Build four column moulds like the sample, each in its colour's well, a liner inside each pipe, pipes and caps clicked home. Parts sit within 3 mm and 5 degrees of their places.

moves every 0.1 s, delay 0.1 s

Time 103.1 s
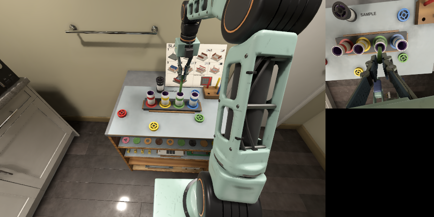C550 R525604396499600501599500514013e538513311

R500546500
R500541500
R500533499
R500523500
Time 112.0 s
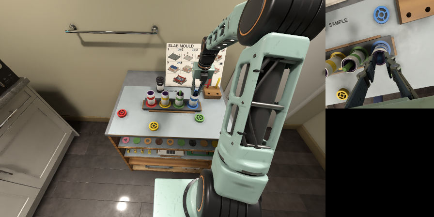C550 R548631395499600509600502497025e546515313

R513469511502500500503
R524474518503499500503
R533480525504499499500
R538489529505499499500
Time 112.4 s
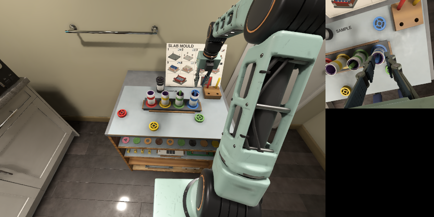C550 R553617400499599513600501498028e548513310

R539493531506499500503
R540497531506499500500
R541499531505499499500
R540501531505499499500
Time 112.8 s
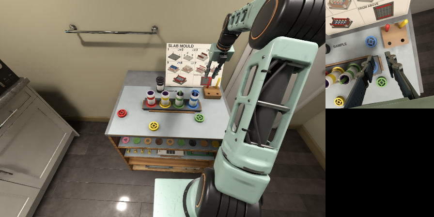C550 R568613411499598519600501499031e555519316

R539501530506499499500
R535504527506499500500
R530507523505500500500
R523513518504500499500
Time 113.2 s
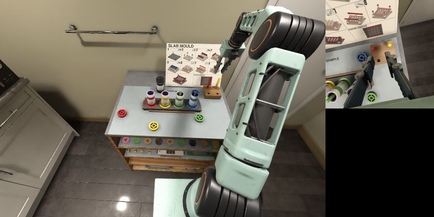C550 R585613424499597526600501501031e564530324

R516518513
R508519508502500499500
R504516504
R501509500
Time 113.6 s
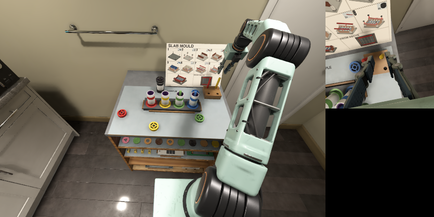C550 R594621432499595530600501501031e568538328

R500503500501500500500
hold
hold
R500510500
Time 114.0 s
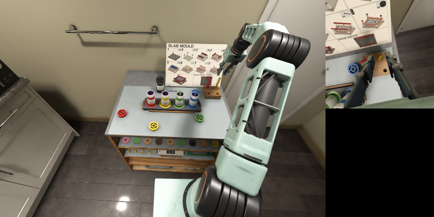C550 R594623432499595531600500501031e568539328

R499521500
R500526500
R500523500500500500479
R500514500
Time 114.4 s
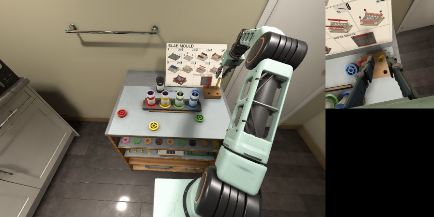C550 R594629432499595531600501501031e569541329

R500506500
hold
hold
R500489500
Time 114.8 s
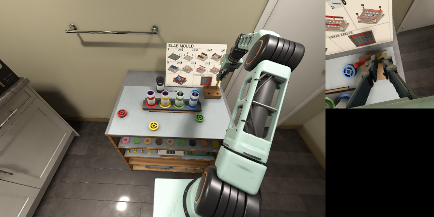C550 R594634432499595531600500501013e569542330

R500476500
R499463500
R497459498
R493453497
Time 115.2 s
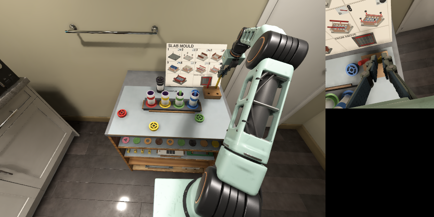C550 R594625432499595531600500501013e568539329

R486452495
R476456492
R467462488
R460472485e483471479
